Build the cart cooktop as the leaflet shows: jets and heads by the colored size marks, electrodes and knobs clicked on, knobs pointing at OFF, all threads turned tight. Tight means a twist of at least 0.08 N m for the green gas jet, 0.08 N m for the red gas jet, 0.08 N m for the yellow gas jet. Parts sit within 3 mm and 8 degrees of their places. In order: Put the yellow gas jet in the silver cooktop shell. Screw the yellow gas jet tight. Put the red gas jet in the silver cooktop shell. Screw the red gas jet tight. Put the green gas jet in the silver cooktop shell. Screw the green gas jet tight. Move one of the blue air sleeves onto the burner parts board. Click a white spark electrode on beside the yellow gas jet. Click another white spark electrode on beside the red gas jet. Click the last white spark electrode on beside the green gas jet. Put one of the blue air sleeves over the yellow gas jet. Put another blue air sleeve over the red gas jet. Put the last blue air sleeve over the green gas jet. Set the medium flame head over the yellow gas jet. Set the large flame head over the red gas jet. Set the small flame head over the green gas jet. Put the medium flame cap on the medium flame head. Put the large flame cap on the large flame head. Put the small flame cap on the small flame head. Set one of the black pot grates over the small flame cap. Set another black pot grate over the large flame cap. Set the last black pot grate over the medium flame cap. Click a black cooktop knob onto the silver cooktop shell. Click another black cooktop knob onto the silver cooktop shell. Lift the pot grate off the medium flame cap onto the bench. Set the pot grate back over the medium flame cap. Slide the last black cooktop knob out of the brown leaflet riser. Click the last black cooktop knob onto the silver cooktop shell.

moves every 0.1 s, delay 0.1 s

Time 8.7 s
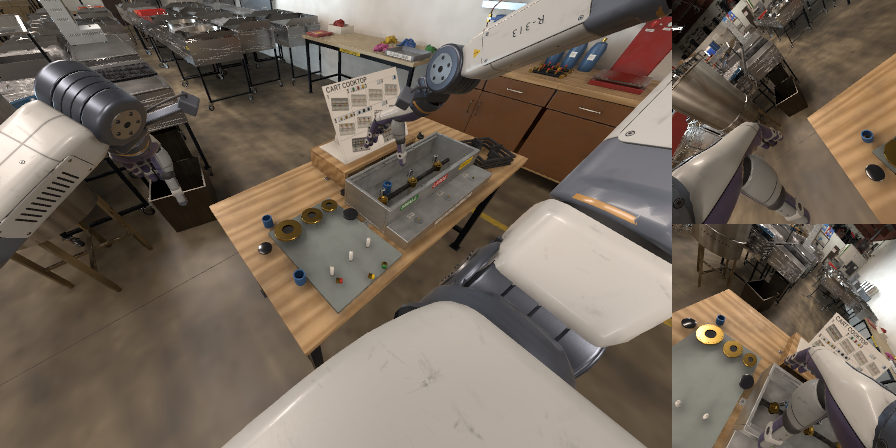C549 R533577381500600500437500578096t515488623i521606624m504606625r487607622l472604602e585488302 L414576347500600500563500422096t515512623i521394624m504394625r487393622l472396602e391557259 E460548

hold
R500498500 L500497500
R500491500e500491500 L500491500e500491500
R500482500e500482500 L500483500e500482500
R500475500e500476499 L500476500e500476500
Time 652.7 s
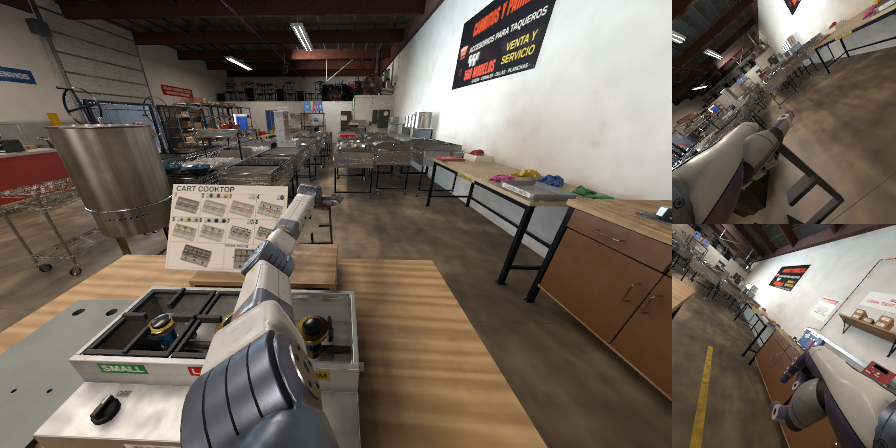C525 R647608216529582549542443571017t515524624i515569625m507543574r490540566l479539559e577567109 L491596476508594533484534407000t567406580i523454557m505456553r488458548l472465551e461579361 E566525

R500486498e500486500 L499481498e498483499
R500480498e499482501 L499475498e499479499
R500480498e500483500 L499475497e500480500
R500482499e499483501 L500476497e499482499
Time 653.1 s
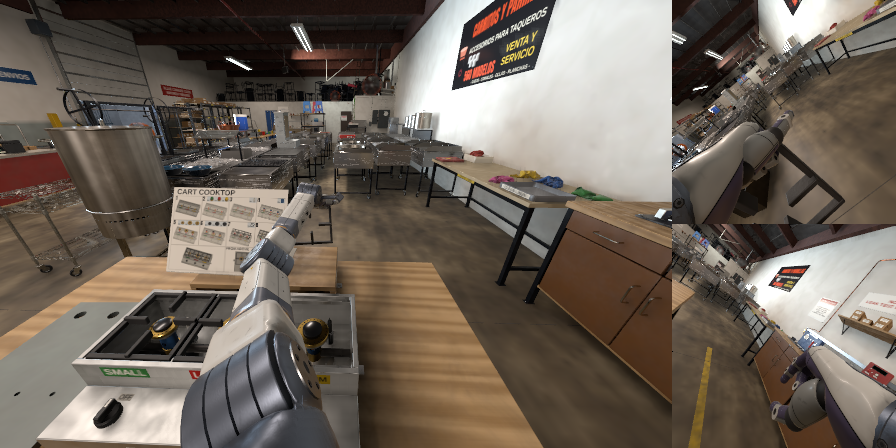C525 R647606216529582549542443570017t515524624i515569625m507543574r490540566l479539559e577566109 L491595476508594533484534407000t567406580i523454557m505456553r488458548l472465551e460578361 E566525

R500486499e500486501 L500481497e499484499
R500486499e500487500 L500482497e499484499
R500486498e499485501 L500481497e500484499
R500485498e500484500 L500479497e500482499
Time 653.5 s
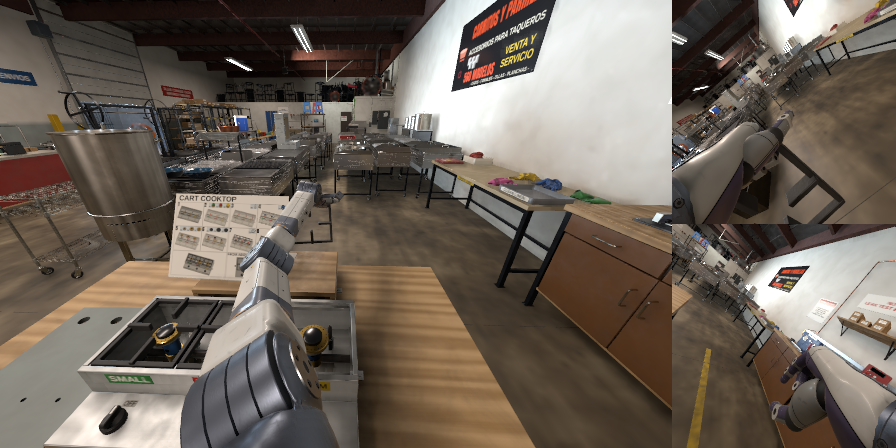C525 R647605216529582549542443570017t515524624i515569625m507543574r490540566l479539559e577564109 L490594476508594533484534407000t567406580i523454557m505456553r488458548l472465551e460577361 E566525

R500484498e500483501 L500480497e499482499
R500485498e500484501 L500481497e499483499
R500485498e499485501 L500481498e499483499
R500487498e499487501 L500481498e500484499
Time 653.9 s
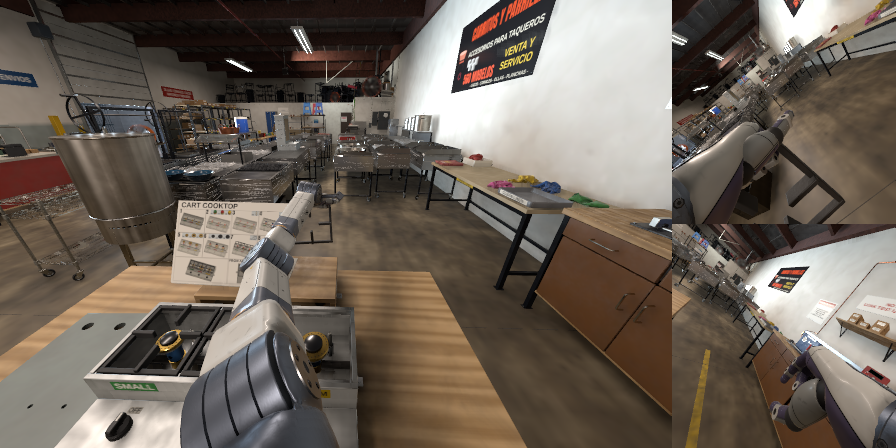C525 R647605216529582549542443571017t515524624i515569625m507543574r490540566l479539559e577565109 L491594476508594533484534407000t567406580i523454557m505456553r488458548l472465551e460578361 E566525

R500487499e500486501 L499481497e499484499
R500486498e500485501 L500481497e499484499
R501488498e500488501 L500483497e499486499
R501487498e500490500 L500483497e500486499
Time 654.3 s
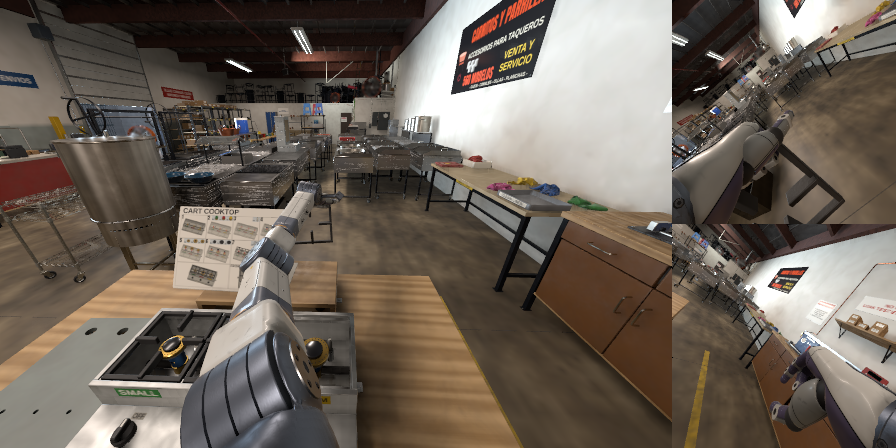C525 R647605216529582549542443571017t515524624i515569625m507543574r490540566l479539559e577565109 L491594476508594533484534407000t567406580i523454557m505456553r488458548l472465551e460577361 E566525

R500487499e499487501 L500482497e500485499
R500485499e499484501 L500480497e499483499
R500485498e499484501 L499480497e499483499
R500486498e499485500 L499480497e499483499
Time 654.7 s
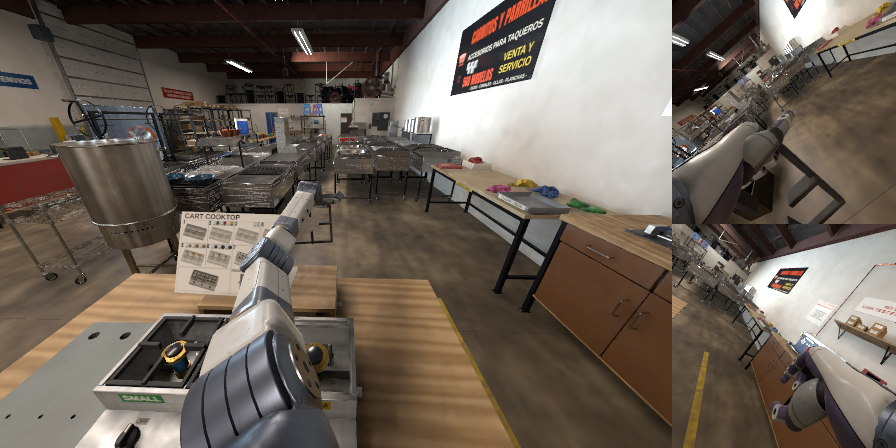C525 R647605216529582549542443570017t515524624i515569625m507543574r490540566l479539559e577565109 L491594476508594533484534407000t567406580i523454557m505456553r488458548l472465551e460578361 E566525

R500487498e499486500 L499481497e499484499
R500486498e499486501 L500482497e499484499
R500485498e499485500 L500481497e499483499
R500485498e500485500 L500479497e500482499
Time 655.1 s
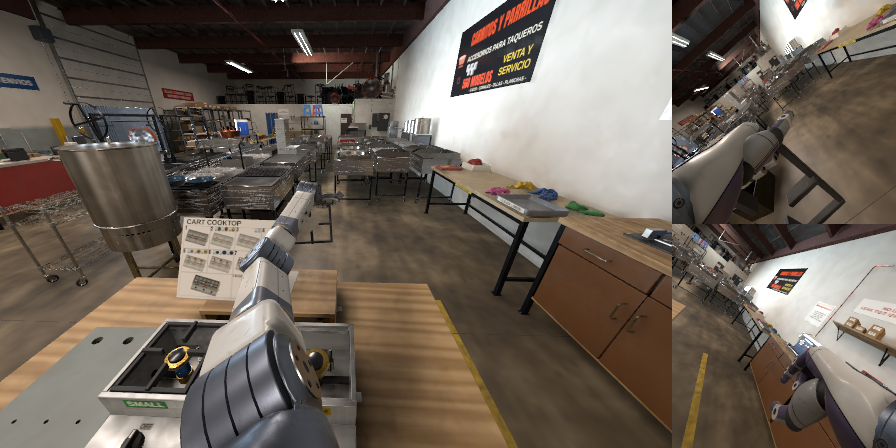C525 R647605216529582549542443570017t515524624i515569625m507543574r490540566l479539559e577564109 L490594476508594533484534407000t567406580i523454557m505456553r488458548l472465551e460577361 E566525

R500484498e499483501 L500478497e500482499
R500484498e500483501 L500479497e499482499
R500486498e499485501 L500482497e499484499
R500486498e499486501 L500482497e499484499
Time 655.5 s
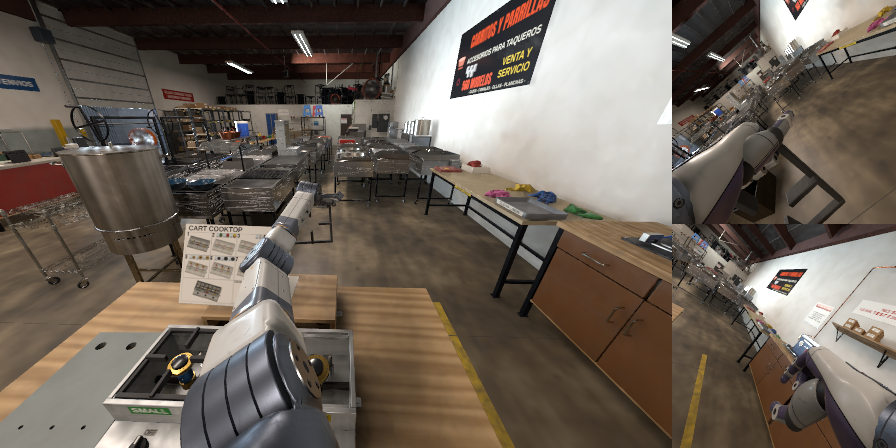C525 R647606216529582549542443571017t515524624i515569625m507543574r490540566l479539559e577565109 L491594476508594533484534407000t567406580i523454557m505456553r488458548l472465551e460578361 E566525

R500485498e499485501 L500481497e499483499
R500488498e500486501 L500482497e499484499
R500493498e500489501 L499487497e499488498
L500493497
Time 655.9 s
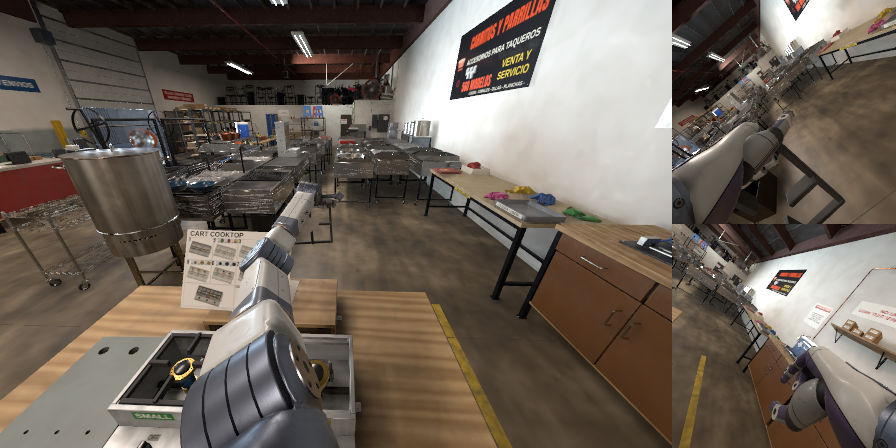C525 R647606216529582549542443571017t515524624i515569625m507543574r490540566l479539559e577565109 L491594476508594533484534407000t567406580i523454557m505456553r488458548l472465551e460578361 E566525

hold
hold
hold
L501494496
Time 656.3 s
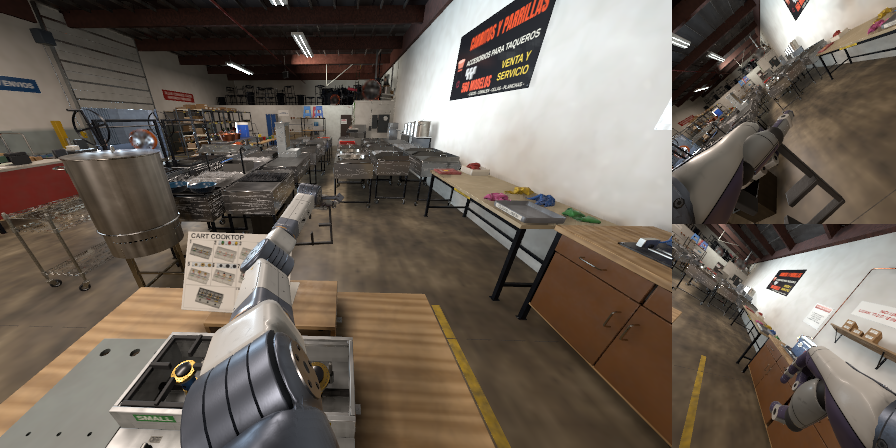C525 R647607216529582549542443571017t515524624i515569625m507543574r490540566l479539559e577566109 L491596476508594533484533407000t567406580i523454557m505456553r488458548l472465551e460578361 E566525

L509495494501501503500
L520496492501502504500
L530497490500502504500
L536497489500503504500
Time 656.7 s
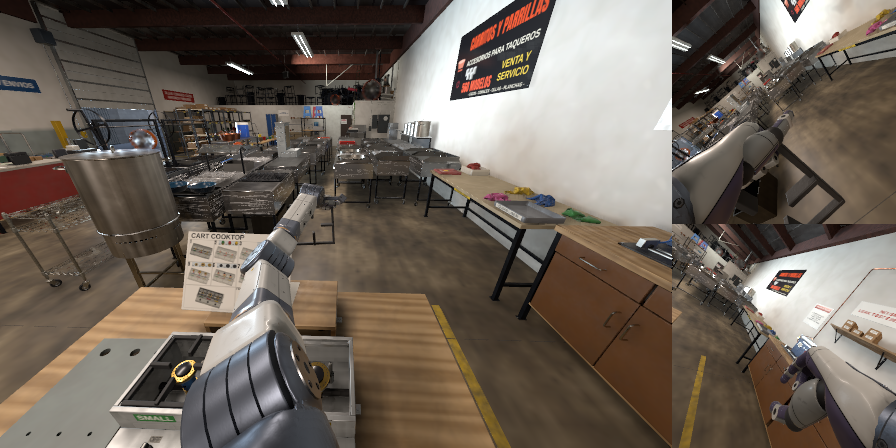C525 R647607216529582549542443571017t515524624i515569625m507543574r490540566l479539559e577566109 L495596475507594534482534408000t567406580i523454557m505456553r488458548l472465551e461579361 E566525

L537498485500503504500
L534497481500504504500
L530497476500504504500
L527496471500504503500
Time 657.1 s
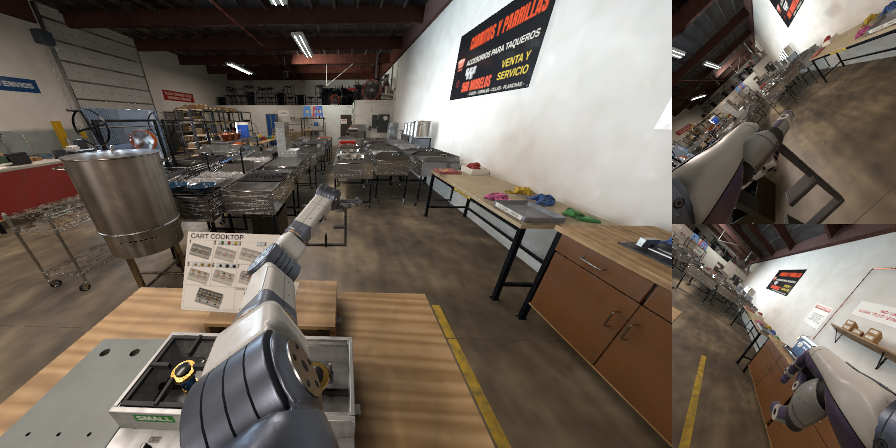C525 R647607216529582549542443571017t515524624i515569625m507543574r490540566l479539559e577566109 L507597471506594534478534409000t567406580i523454557m505456553r488458548l472465551e464582361 E566525

L524496468500503502500
L522496466500503502500
L521497466499503502500
L520497466499504502500
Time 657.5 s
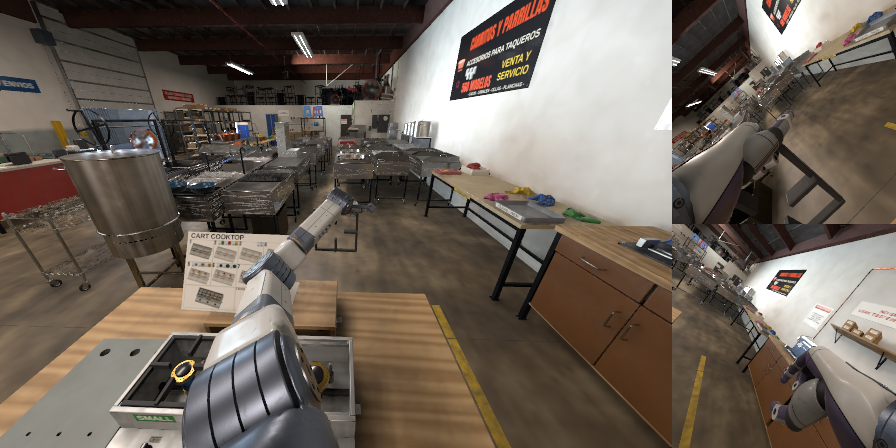C525 R647607216529582549542443571017t515524624i515569625m507543574r490540566l479539559e577566109 L518597461506594534473535410000t567406580i523454557m505456553r488458548l472465551e460587359 E566525

L520498466499505502500
L519500465499506502500
R500500498 L518501466498507502500
L518503466498509503500e494509492
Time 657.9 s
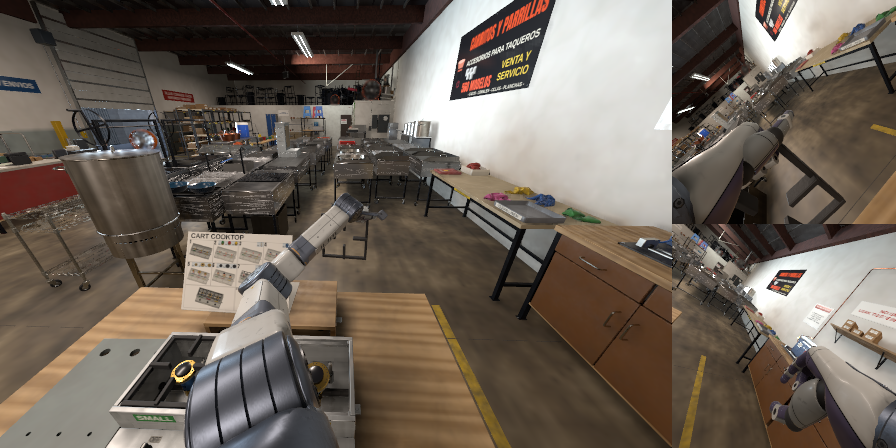C525 R647607216529582549542443571017t515524624i515569625m507543574r490540566l479539559e577566109 L527598447508594534468534412000t567406580i523454557m505456553r488458548l472465551e458593356 E566525

L518504466498509503500e494508492
L517505466498509503500e494508493
L517506466498510503500e494508494
L517505466498510503500e494506495
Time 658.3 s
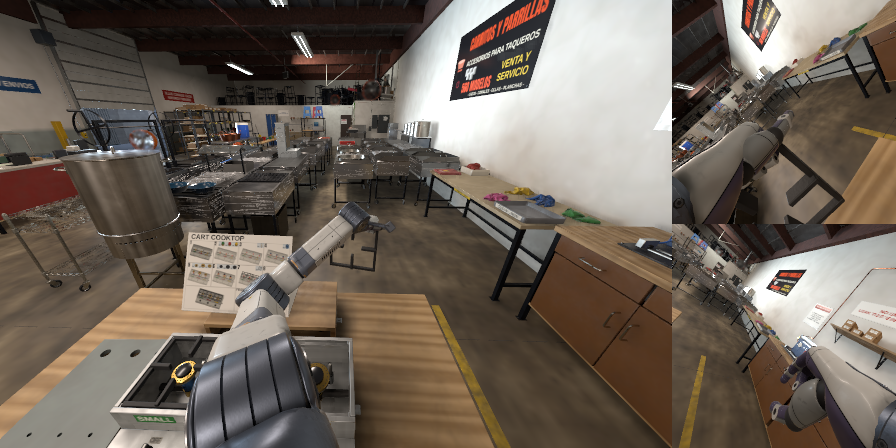C525 R647608216529582549542443570017t515524624i515569625m507543574r490540566l479539559e577566109 L535602432512595530456532416000t567406580i523454557m505456553r488458548l472465551e457599353 E566525

L517505466498509503500e495505495
L517505466498509503500e494505495
L517505466499509503500e496504496
L517506466499509503500e497504497
